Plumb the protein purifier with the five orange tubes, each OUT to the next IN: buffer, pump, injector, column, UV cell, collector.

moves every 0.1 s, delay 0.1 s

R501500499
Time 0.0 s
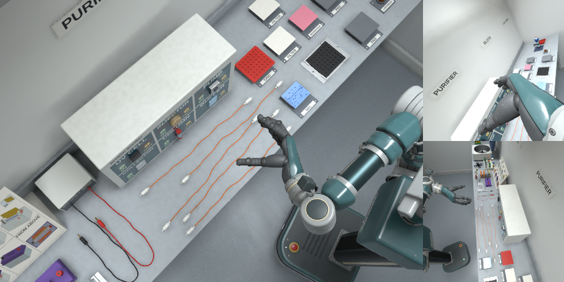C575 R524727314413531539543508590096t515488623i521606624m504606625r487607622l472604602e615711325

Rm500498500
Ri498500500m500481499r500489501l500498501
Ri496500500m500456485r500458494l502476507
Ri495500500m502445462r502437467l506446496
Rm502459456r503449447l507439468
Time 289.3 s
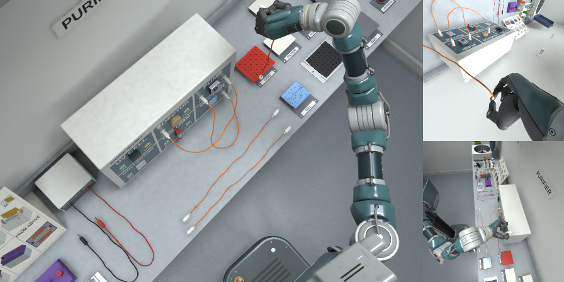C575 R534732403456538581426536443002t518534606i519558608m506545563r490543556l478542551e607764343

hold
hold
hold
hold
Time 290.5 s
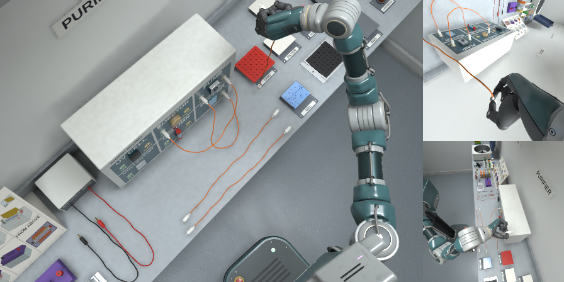C575 R535733402456538581426536443002t518534606i519558608m506545563r490543556l478542551e608766342

R499527463496500502500t503525483m500501500
R488532456494499502500t503526482i506476481r500500499l500501499
R480534454492498502500
R474536455490498503500i506475481m500500499
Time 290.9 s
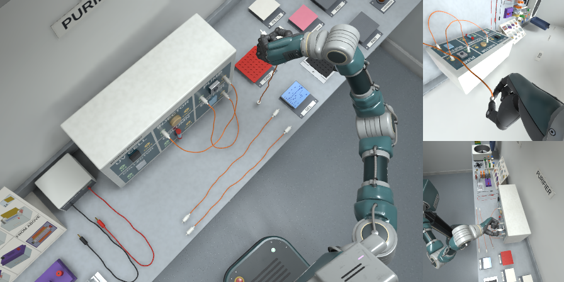C575 R533746385454542578426530440003t519534607i518557608m506545563r490543556l478542551e617778339

R473538458490499503500
R473540461491499503500
R472541463491498503500
R471543464490498503500
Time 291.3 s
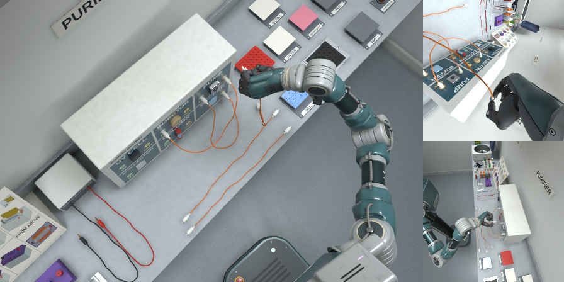C575 R523761370452550572426520436003t519534607i518557609m506545563r490543556l478542551e617787336

R472544467491499503500
R473546469491499503500
R474549472491498504500e493534480
R476552477491498504500e494534478
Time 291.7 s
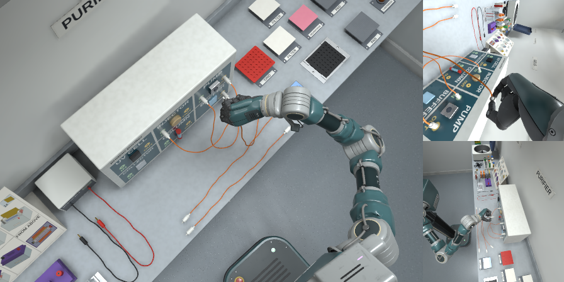C575 R509783354447558562426505433003t519534607i518557609m506545563r490543556l478542551e613803328

R477554483491499503500e495531478
R475555492492499502500
R473553502494499502500
R472541514
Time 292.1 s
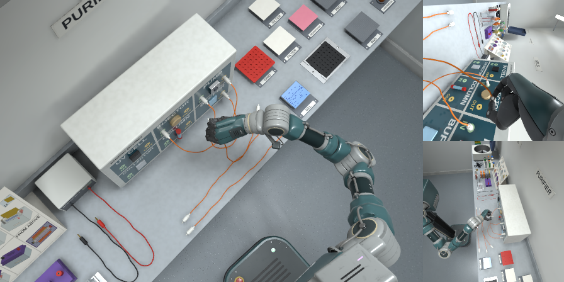C575 R500804349444563554428494431003t519534607i518557609m506545563r490543556l478542551e611813321

R473526522
R477511522
R483502517
R491498508
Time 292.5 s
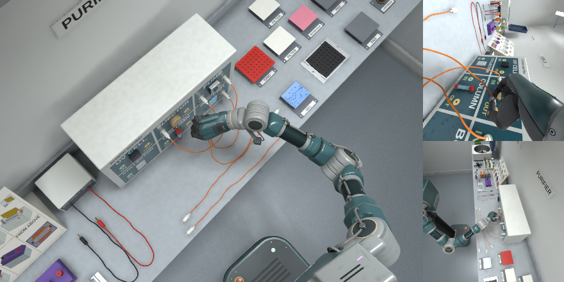C575 R487817358443563552428491431003t519534607i518557609m506545563r490543556l478542551e600815321

hold
hold
hold
R500500499
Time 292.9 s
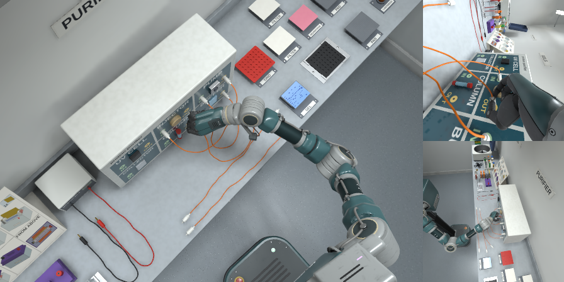C575 R486817359443563552428491431003t519534607i518557609m506545563r490543556l478542551e599814321

hold
Rt502526481i506475480
hold
hold
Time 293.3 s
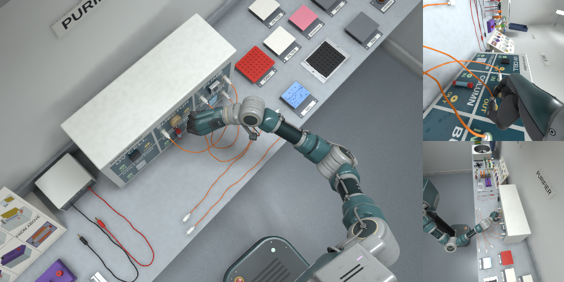C575 R486817360443563552428491431003t519534607i518557609m506545563r490543556l478542551e599814321

hold
hold
hold
hold
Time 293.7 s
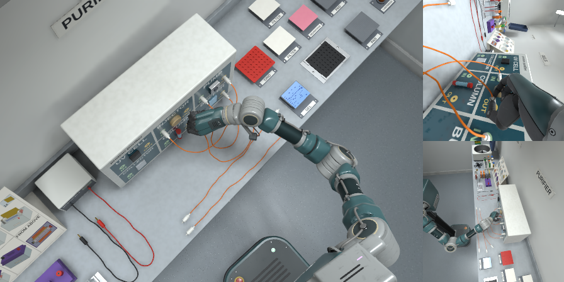C575 R486817360443563552428491431002t518534607i518557609m506545563r490543556l478542551e599814321

hold
hold
hold
hold
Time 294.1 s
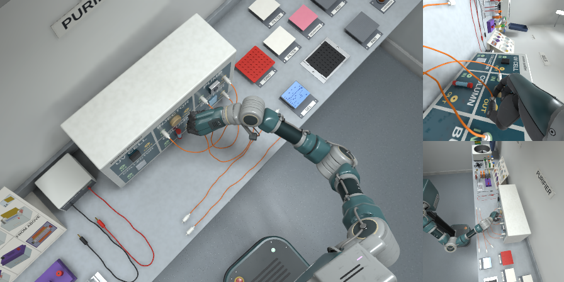C575 R486817360443563552428491431002t518534607i518557609m506545563r490543556l478542551e599814321

hold
hold
hold
hold
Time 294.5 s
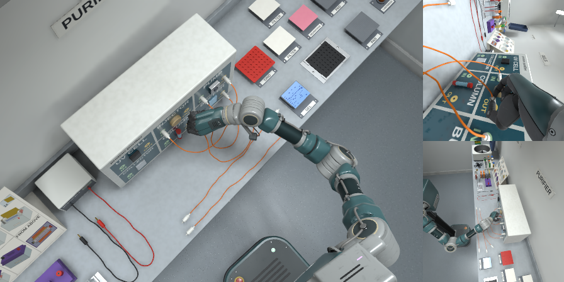C575 R486817360443563552428491431002t518534607i518557609m506545563r490543556l478542551e599814321

hold
hold
hold
hold
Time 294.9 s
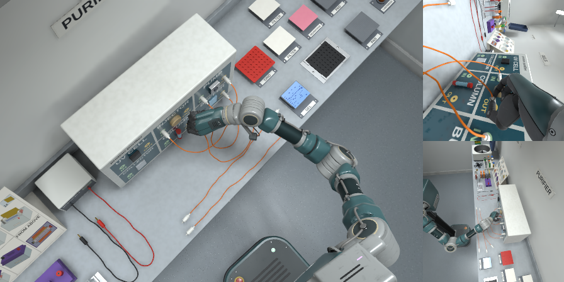C575 R486817360443563552428491431002t518534607i518557609m506545563r490543556l478542551e599814321

hold
hold
hold
hold
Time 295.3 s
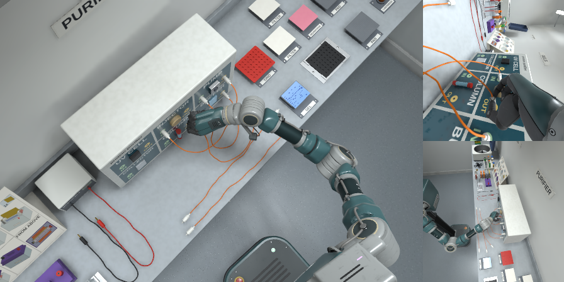C575 R486817360443563552428491431002t518534607i518557609m506545563r490543556l478542551e599814321

hold
hold
hold
hold
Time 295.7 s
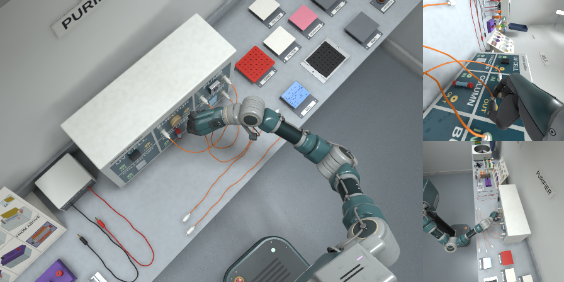C575 R486817360443563552428491431002t518534607i518557609m506545563r490543556l478542551e599814321

hold
hold
hold
hold
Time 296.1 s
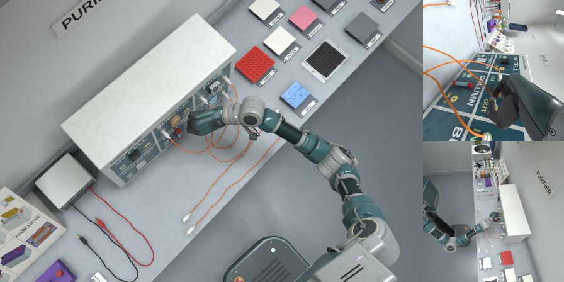C575 R486817360443563552428491431002t518534607i518557609m506545563r490543556l478542551e599814321

Rt501526481i506475479
hold
hold
hold
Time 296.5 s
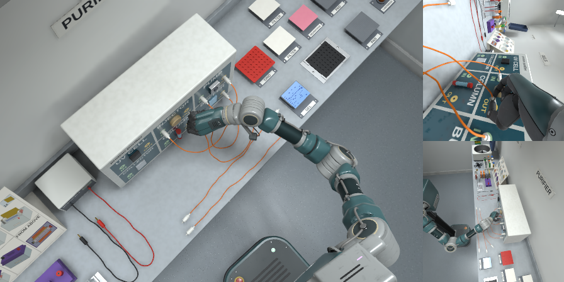C575 R486817360443563552428491431002t517534607i518558609m506545563r490543556l478542551e599814321

hold
hold
R499499500498498498500
R498498502496496497500
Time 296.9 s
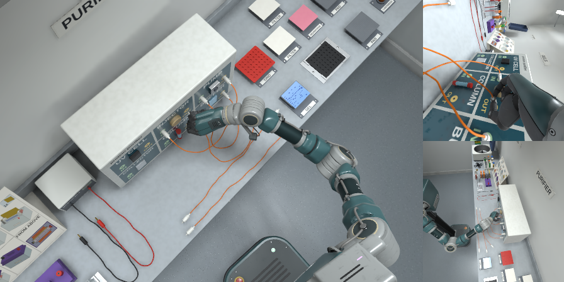C575 R486817360443564552428491431002t515535607i518558610m506545563r490543556l478542551e598814322

R497498504497496497500
R497498503498498498500
R498498502499499499500
R498499501
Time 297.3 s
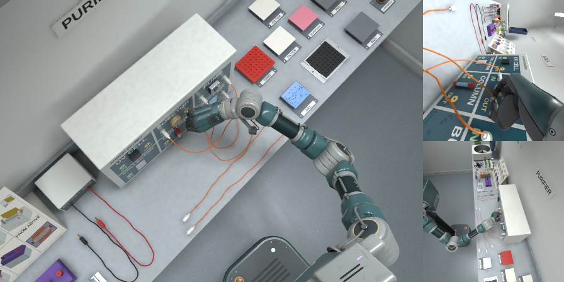C575 R485817361443568547431491428002t515535607i518558610m506545563r490543556l478542551e596811323

R498500501
Rt504524482i506474477
R499499501
hold
